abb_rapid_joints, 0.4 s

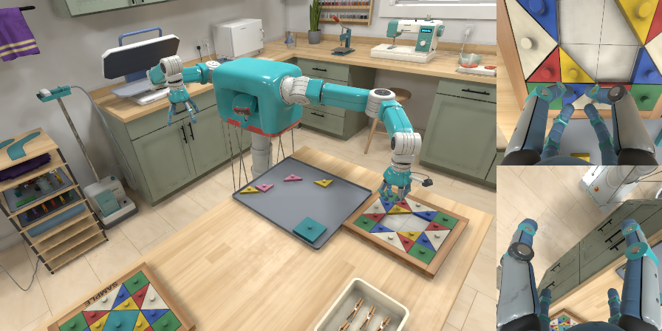R joints 95 28 -52 88 97 -112 -8, 417 -39 276, 0 0 -100, 0 100 0, 126, tips 0 -73 123, 72 0 123, 0 72 123, -72 0 123. L joints -44 79 41 77 -93 88 10, 165 764 71, 1 0 -100, 74 68 1, 24, tips 0 19 123, 19 0 123, 0 -19 123, -19 0 122. Torso joints 491. Base. Camera 1013 979 766, -56 -61 -56, -69 72 -10
T_ROB_R: MoveAbsJ [95.0,28.3,-52.1,88.4,97.3,-111.8,-7.9], vmax, fine, tool0;
T_ROB_R: g_MoveTo 126.1;
T_ROB_R: Set_thumb [0.0,-72.6,123.2];
T_ROB_R: Set_index [72.4,0.0,123.3];
T_ROB_R: Set_middle [0.0,72.4,123.3];
T_ROB_R: Set_ring [-72.4,0.0,123.3];
T_ROB_L: MoveAbsJ [-43.6,78.8,41.4,76.6,-93.0,87.8,10.1], vmax, fine, tool0;
T_ROB_L: g_MoveTo 24.1;
T_ROB_L: Set_thumb [0.0,18.7,122.7];
T_ROB_L: Set_index [18.6,0.0,122.5];
T_ROB_L: Set_middle [0.0,-18.8,122.6];
T_ROB_L: Set_ring [-18.7,0.0,122.4];
Set_torso [491.3];
Set_base [0.0,0.0,0.0];

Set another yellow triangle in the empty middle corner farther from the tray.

T_ROB_L: MoveAbsJ [-49.4,75.3,47.5,99.0,-93.7,89.9,25.0], vmax, fine, tool0;
T_ROB_L: g_MoveTo 25.7;
T_ROB_L: Set_thumb [0.0,19.7,122.8];
T_ROB_L: Set_index [19.4,0.0,123.5];
T_ROB_L: Set_middle [0.0,-19.2,122.7];
T_ROB_L: Set_ring [-19.3,0.0,123.4];
Set_base [0.1,0.0,0.0];
